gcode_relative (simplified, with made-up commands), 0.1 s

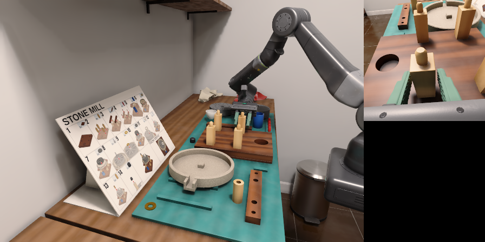R 511 -69 883, -22 86 -46, 97 25 0, 40. Camera 206 862 1258, 52 -78 -35, -84 -55 -2

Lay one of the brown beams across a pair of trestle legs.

G91 G1 X-0.2 Y0.1 Z9.1 A0.1 B0.2 C0.0 S40.4
